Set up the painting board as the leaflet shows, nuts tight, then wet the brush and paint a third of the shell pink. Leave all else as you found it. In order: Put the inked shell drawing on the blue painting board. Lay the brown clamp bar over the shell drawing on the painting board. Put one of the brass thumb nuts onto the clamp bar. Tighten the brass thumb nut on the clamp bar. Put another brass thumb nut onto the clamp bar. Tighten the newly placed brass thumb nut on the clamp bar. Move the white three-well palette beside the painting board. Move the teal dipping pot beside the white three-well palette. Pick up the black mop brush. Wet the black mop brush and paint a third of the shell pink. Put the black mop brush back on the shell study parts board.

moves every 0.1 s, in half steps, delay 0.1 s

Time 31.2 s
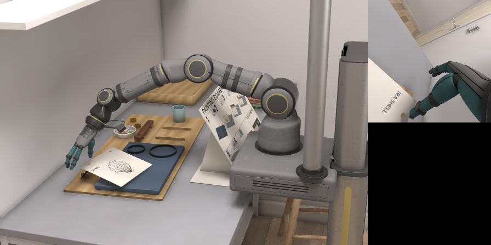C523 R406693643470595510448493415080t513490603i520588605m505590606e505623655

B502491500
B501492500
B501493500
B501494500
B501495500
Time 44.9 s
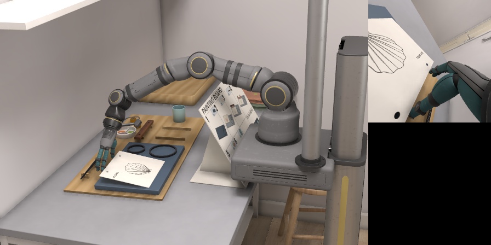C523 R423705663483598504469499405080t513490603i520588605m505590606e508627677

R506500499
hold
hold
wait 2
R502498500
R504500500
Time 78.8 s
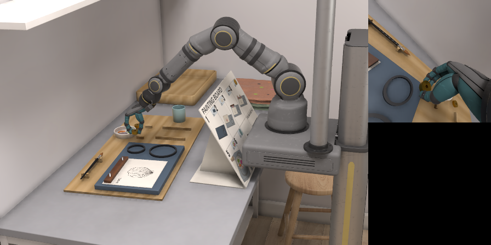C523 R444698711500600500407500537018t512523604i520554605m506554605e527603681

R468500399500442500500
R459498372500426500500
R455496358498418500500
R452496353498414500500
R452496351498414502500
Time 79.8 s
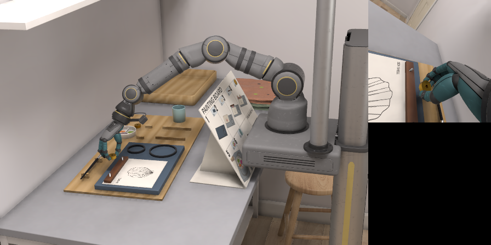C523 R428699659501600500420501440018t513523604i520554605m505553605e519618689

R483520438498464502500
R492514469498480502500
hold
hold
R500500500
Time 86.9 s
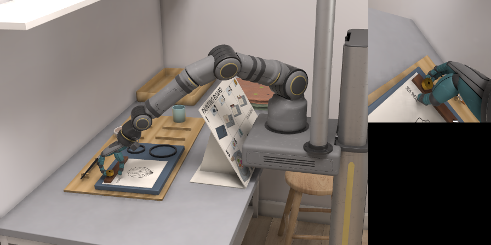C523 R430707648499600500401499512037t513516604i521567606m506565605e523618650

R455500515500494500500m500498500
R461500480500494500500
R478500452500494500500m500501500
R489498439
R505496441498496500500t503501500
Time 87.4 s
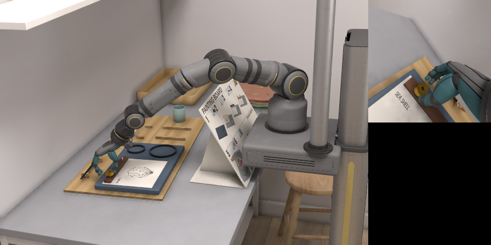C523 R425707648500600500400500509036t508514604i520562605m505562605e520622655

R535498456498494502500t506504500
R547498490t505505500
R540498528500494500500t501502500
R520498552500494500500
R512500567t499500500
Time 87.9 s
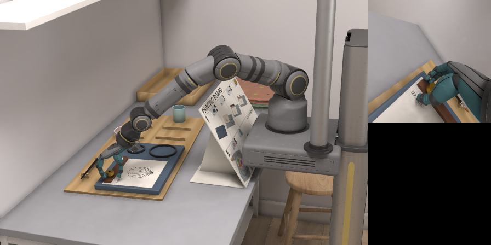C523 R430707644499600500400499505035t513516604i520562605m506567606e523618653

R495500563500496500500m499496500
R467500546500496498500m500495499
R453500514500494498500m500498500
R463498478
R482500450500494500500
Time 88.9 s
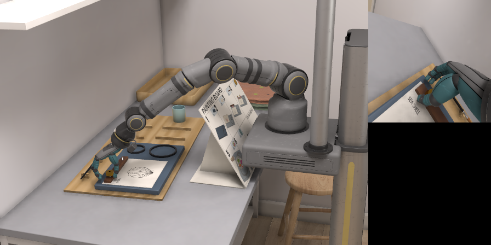C523 R428707642500600500400500498034t513516605i520562605m505563605e522619654

R517498554500494500500
R504500566500494500500t499500500m500499500
R489500564m499496499
R463500543500496498500m499495499
R453500510500496498500m500498500
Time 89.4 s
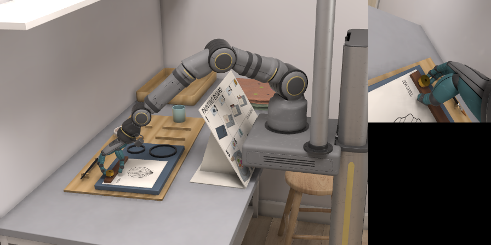C523 R430707651499600500400499494035t513516605i521566606m505563605e521615661

R467498474500494500500
R488498449m500501500
R499496438500494502500
R515498442t503501500
R540498463498494500500t506504500
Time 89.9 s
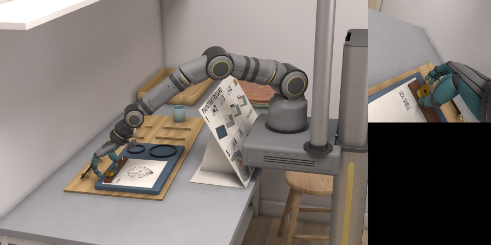C523 R425707644500600500400500490038t510512605i520562605m505563605e519622659

R550500498t505506500
R534498532498494500500t501502500
R513498555500494500500
R500498566t499499500m500499500
R485500562500496498500
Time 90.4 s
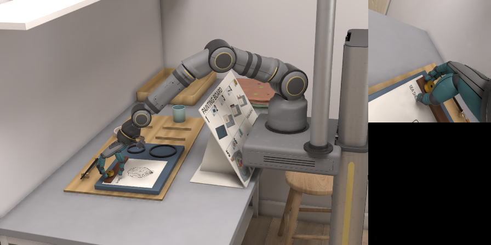C523 R430707646499600500401499487035t513517605i520563605m506567606e521616661

R460500539500496498500m500495500
R452500506500494500500m500498500
R468500470500494500500
R492500449m500501500
R505498437500496500500
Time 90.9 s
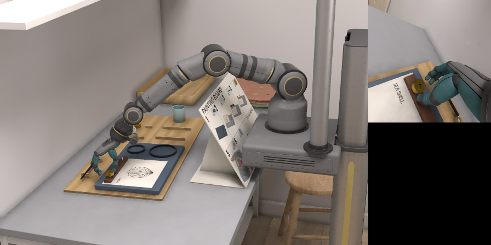C523 R424707650500600500401500483034t513516605i520562605m505562605e517621667

R520498445500496500500
R544498467500494500500t505505500
R549498504500494500500
R531496537t501502500
R507498556498494500500
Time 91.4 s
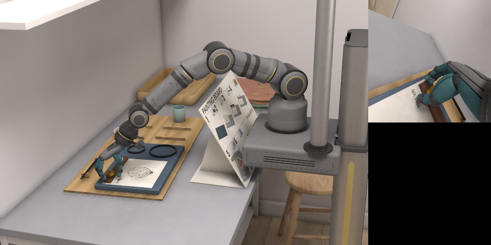C523 R431707644500600500402500480034t513516605i520562605m506564606e520616664

R494500567t499500500
R487500562500494500500m499496499
R477500541m499495499
R477500507500496500500
R487498471500496500500m500499500
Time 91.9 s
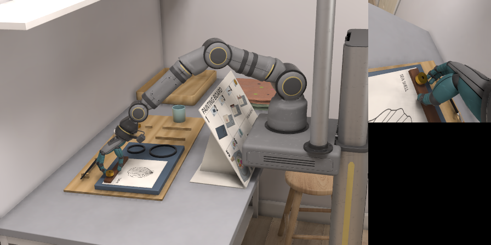C523 R427707652500600500403500476034t513516605i520563606m505562605e518618672

R500500462500496500500m500501500
R504498469m500501500
hold
hold
hold
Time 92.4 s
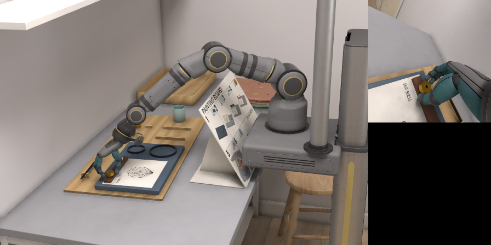C523 R427707647500600500403500475034t513516605i520562605m505563605e518619669

hold
R490498499
R483500494
R485500476500498500500
R497500460500496500500
R527498469
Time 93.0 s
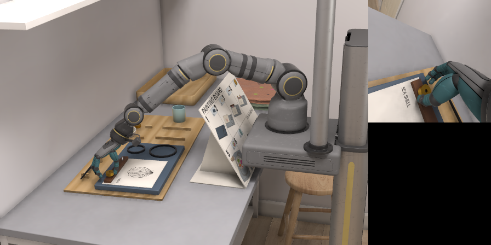C523 R425707644500600500404500474037t511513605i520562605m505563605e517621667

R549498492500494500500
R541498527500494500500
R516498548500494500500
R493500561500494500500
R482500567
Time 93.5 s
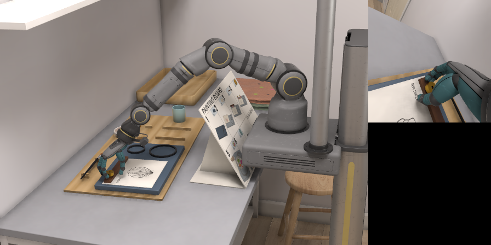C523 R430707647500600500405500470036t512516605i520563605m506567606e519616671

R465500544500496500500m499495499
R449500514500496498500
R461500478498494500500m500499500
R489500455500494500500
R511498442
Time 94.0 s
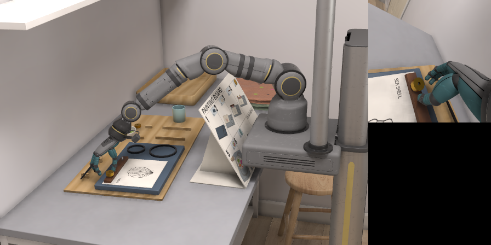C523 R424707649500600500406500467034t512516605i520562605m505562605e516623674

R521498441500496500500
R540498461498494500500t504502500
R553498492t506505500
R540498528500494500500t503503500
R512498549t501501500
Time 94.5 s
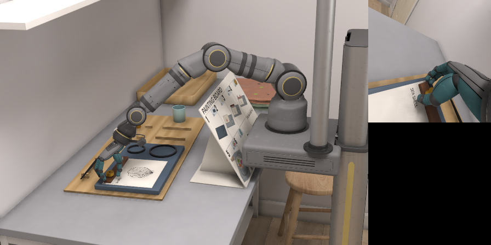C523 R431707643500600500407500463034t513516605i520562605m505562605e518617672

R487498562500494500500t499500500
R477500565
R461500541500496500500
R447500510500496500500
R463500476500494500500i499495499
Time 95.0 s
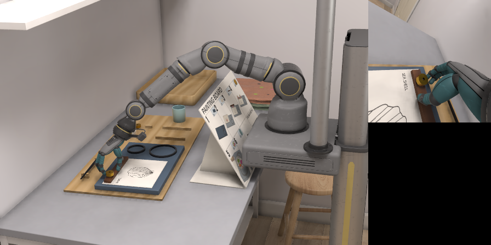C523 R427707652500600500408500460035t513516605i520564606m505563605e517619679

R493500455500494500500i500499500
R517498444500494500500
R527498442
R544498465498496500500t504502500
R554496496498496500500t506505500
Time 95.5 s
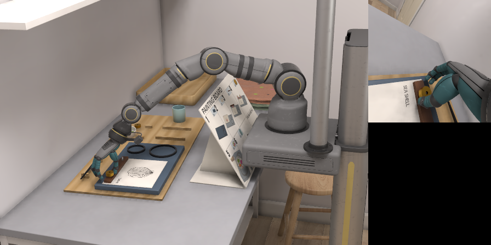C523 R427707642500600500410500457036t511513605i520562605m505563605e516622674

R536498532500494500500t503503500
R508498551t500501500
R483500560500494500500
R471500564500496500500
R458500537500494498500m499495499
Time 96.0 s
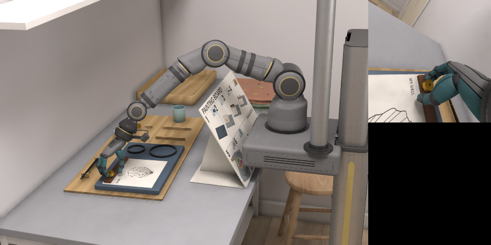C523 R429707650500600500412500453037t513516605i521566606m505565606e517620681

R446500506
R466500472500494500500i499496499
R497500454m500501500
R522498445500494502500m500501500
R532496446i500501500
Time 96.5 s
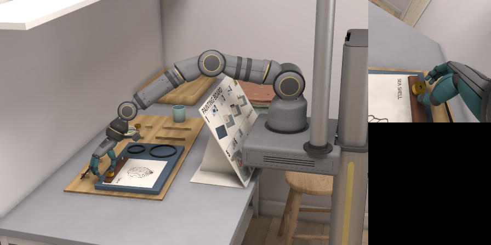C523 R424707648500600500413500451034t511515605i520562605m505562605e514627679

R546498466498494500500t504502500
R554498500
R534498534500496500500
R504498552500494500500
R479498557
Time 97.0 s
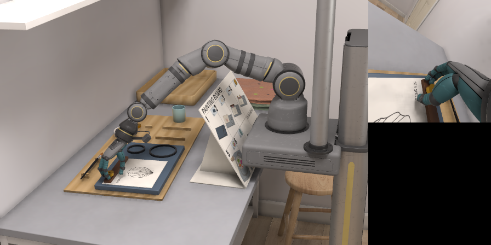C523 R432707646499600500415499447035t513516605i520563605m506565606e517620681

R467500560500494498500m500497500
R456500533
R448500500500496500500i499496500
R468500470500496500500i499495500
R501500454500494500500i500499500
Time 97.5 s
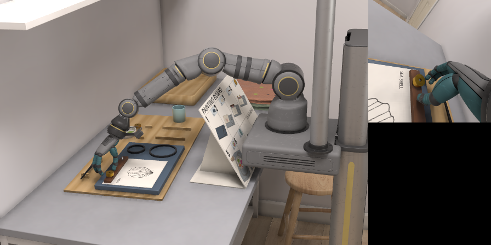C523 R423707650500600500417500444034t513516605i520563605m506562605e514629682

R526498449
R536498449500494500500
R549498472
R555498506500494500500t504505500
R533498536
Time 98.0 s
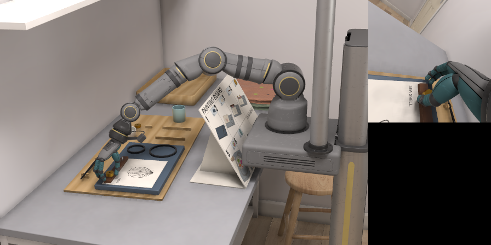C523 R430707643500600500419500441034t513515605i520563605m506562605e516623681

R500498550500494500500t500501500
R472498556
R460500557500494500500m499498499
R451500530m499495499
R447500496500496500500i499496500m499497499
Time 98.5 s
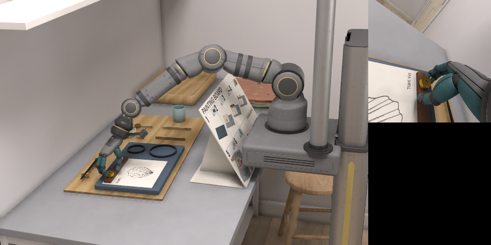C523 R427707652500600500422500438036t513516605i521566605m506563605e515627686

R472500467500496500500m500499500
R505500453500494500500
R530498450m500501500
R541498453500494502500
R552498476
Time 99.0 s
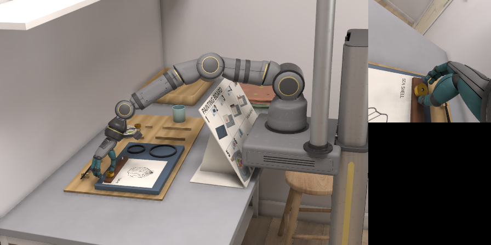C523 R426707645500600500424500435038t508512605i520562605m505563605e514629682

R556498510498494500500t506505500
R529498539t503503500
R496498549498494500500t500501500
R470500552500494498500
R458500555m499497500
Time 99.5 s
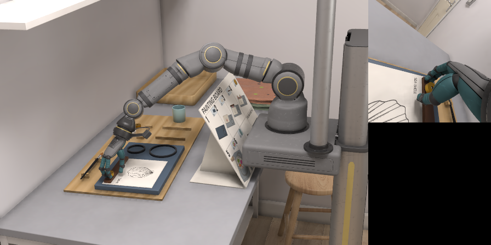C523 R431707647500600499426499433035t513516605i520562605m506566606e516624687

R460500537500496500500m499495499
R467500510500496500500
R491500479500494500500i499495499
R514498464i500499500
R521498471
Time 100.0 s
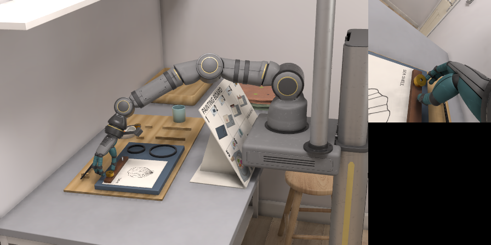C523 R425707649501600500429500430033t513516605i520562605m505562605e514632685

R516496484500498502500
hold
hold
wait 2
Rt500505500i500494500m500495501
R500500500m500491501
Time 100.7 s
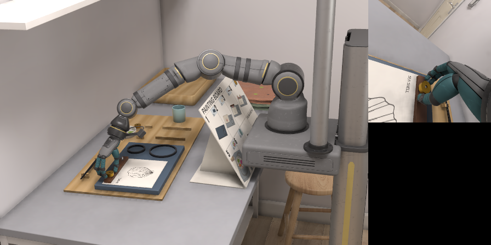C523 R427707647500600500429500429033t513516605i520562606m505562605e514630685

Rt500506500i500494500m500495500
Rt500505500i500495500m500495500
Rt500501500i500499500m500499500
Rt501510497i499495498m500494498
Rt502518494i498492497m500491496
Rt502521493i498490497m500490496
R502498500500512500500t503521493i499490497m500489496
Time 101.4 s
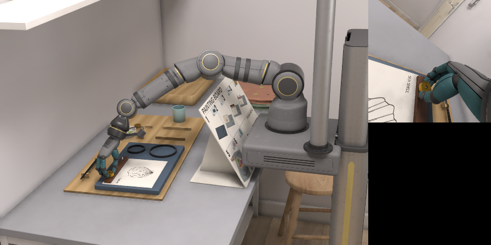C523 R427707647500600500429500429019t512523604i520555605m505554605e514630685

R502498500500532500500t503522493i499489497
R502500500500552500500
R502500500500564500500t504523492m499488495
R502500500500568500500
R502500502500570500500t506520493i498492497m499489495
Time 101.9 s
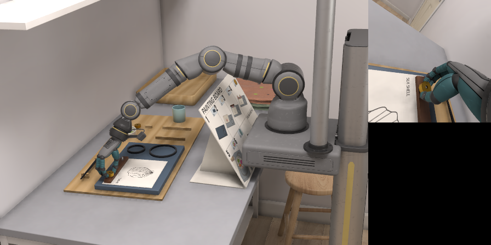C523 R427707647500600500413500450018t509523604i521553605m506554605e516622679

R502500502500570500500t507518494i498493498m499490496
R502500502500572500500t508517495m499491496
R500498502500572500500t508516495
R500498502500572500500m499490496
R500498500500570502500t507517495
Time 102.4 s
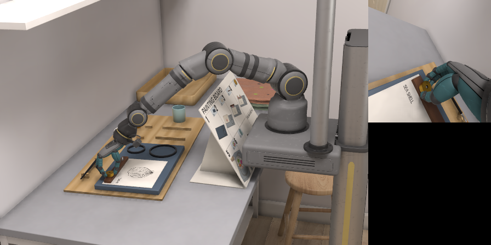C523 R428707647501600500400501491018t510523604i520554605m505555605e519619662

R500498500502572502500t507519494i499491497
R500498502502572502500m500488495
R502496504502572500500t505519494
R502496502502560502500i498493498
hold
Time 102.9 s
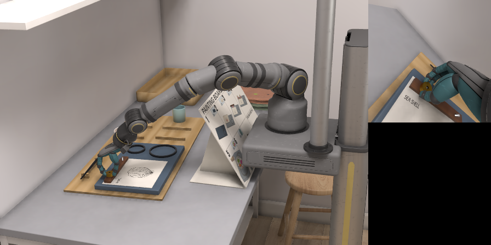C523 R427707647500600499409501542018t512524604i521552605m506555605e524628643

R502498504502520502500
R502498504
R502498504500504500500t508517494i498494498m498486494
hold
Rt507513496i499496498m499490496
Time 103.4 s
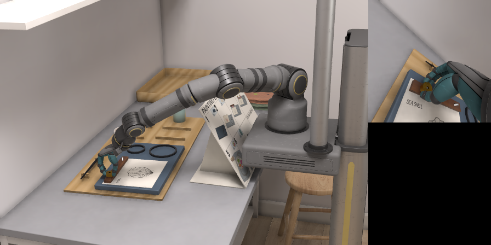C523 R427707647499600500415499552017t511524604i520552605m506556606e524630641

Rt502504499i500498500m500496499
Rt499500500i501500500m501500500
Rt499499500i500501500m500501500
Rt500498500i500502500m500501500
Rt500498500i499503500m500502500
R502498504t501494500i500507500m500505499
Ri499508500
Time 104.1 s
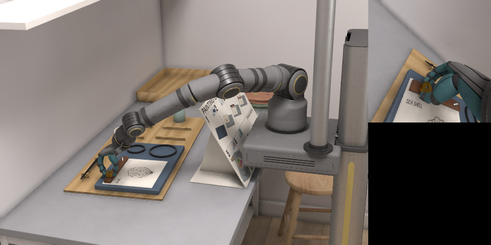C523 R427707647500600500415500553026t510520604i521557605m506560606e524630641

Rt502496500i499507500m499503499
Ri499502500m499500500
R500498502500496500500
R498500502500472498500i500499500
R498500504500440498500
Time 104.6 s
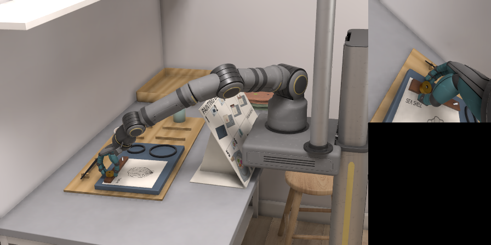C523 R428707647500600500413500550033t512517604i520562605m505562605e524629642

R501502506500408498500
R502502504498384498500
R502500500498372500500
R500492498498366502500
R494484499496372504500
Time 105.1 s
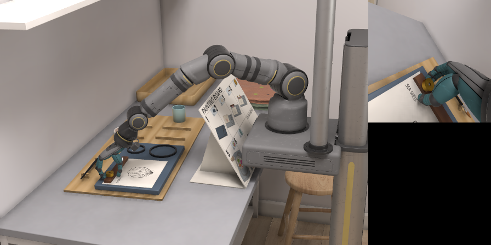C523 R428709647503600502402503479034t512516604i520564605m505562605e518620667

R494482501495384505500
R496484502494412503500i501495500
Ri501494500
R502494504496476500500
R502498504498492500500i500499500
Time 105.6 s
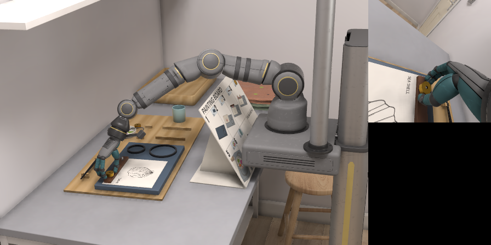C523 R427707647500600501428501430032t512516604i520561606m505562605e514630685

Ri500501500
hold
Rt500502501i500496500m500497500
Rt500508501i500494500m500495500
Rt500504500i500494500m500495500
Rt500506500i500495500m500495500
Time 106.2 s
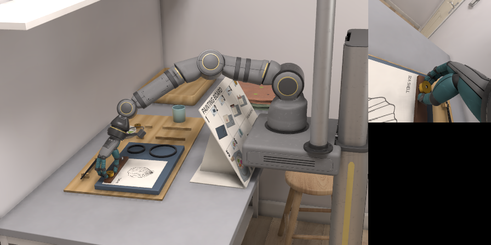C523 R428707647500600500429500429028t512518605i520558606m505560605e514630685

Rt500503500i500498500m500497500
Rt501513497i499493498m500495498
Rt503524491i498488495m499490495
Rt504529488i498485494m499488494
R500498500500504500500t504525490i498486496m500490496
R500498500500524500500t504526489i498484495m500488496
R500498500500544500500
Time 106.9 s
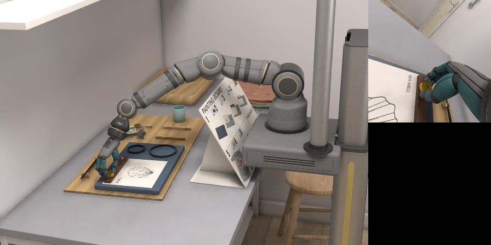C523 R428707647500600500428500430018t512525604i520555605m505555604e514629685

R500498500500560500500t504524490i498486495m499490496
R500498500500566500500t505522492i497489496m500491496
R500498502500570500500t507519494i497491497m500493497
R500498502500570502500t509516495i498493498
R498498504500572502500t512515496
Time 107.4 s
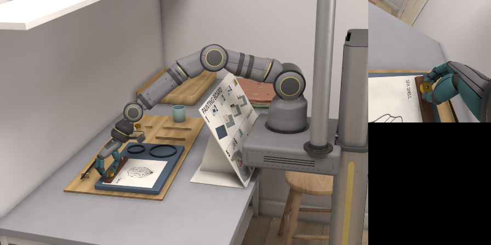C523 R428707647501600500407501464017t505525603i520553605m506556605e517620673

R498498504500572502500i498494498m499492497
R499498506500572500500m499491497
R499496508502572500500t508517494i498494498m499489496
R499496508502572500500t508520494i498493498m498488496
R499496508502572502500t509522492i498492497m498487495
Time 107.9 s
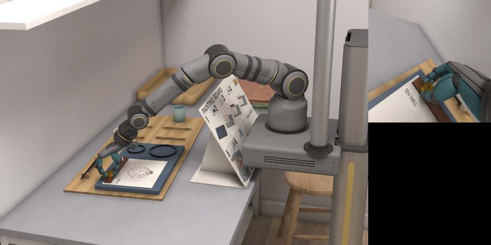C523 R428707646501600499401501511017t510524604i520552605m506557605e522621651

R499496508502572502500t509523492m498486495
R501496508502566502500t510522492
R501496508502548500500i498493498m499487495
R503496508502528500500t512520493i498493498m500488495
R503498510t506516494i498495498m500488495
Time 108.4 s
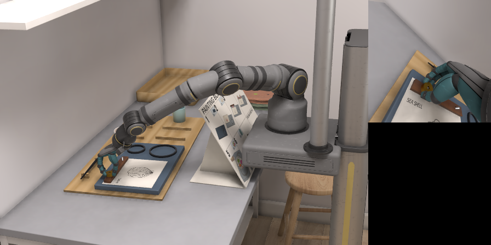C523 R427707646500600499413500550014t515527604i520550604m504557605e524630642

Rt502513496i499496499m500489496
Rt501511497i499497499m500491497
Rt500510497
Rt500505498i499499499m500495498
Rt501500500i499500500m499500500
Rt501499500i500501500m500501500
Rt501499500i500502500m500501500
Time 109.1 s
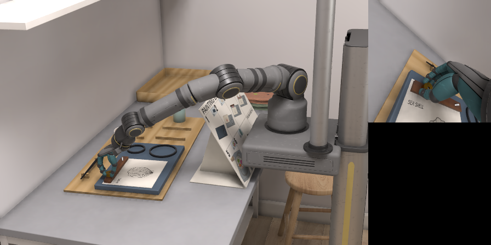C523 R427707646499600499415500553017t516525604i521551605m505559606e524630642

Rt500498500i500502500m500502500
Rt500497500i499503500m500503500
Rt497492500i500509500m500506500
Rt496491500i500510500m500503499
Rt496493500i499508500
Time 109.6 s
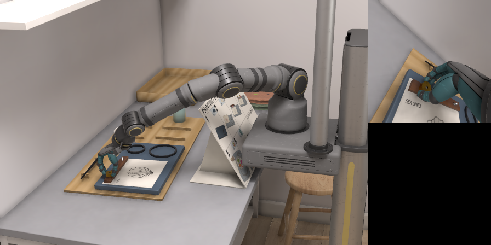C523 R427707647500600500415500553029t516520604i521559605m505564606e524630642

Rt498497500i499502500
R500494502t499500500
R500486502m501499500
R501472510
R505462522
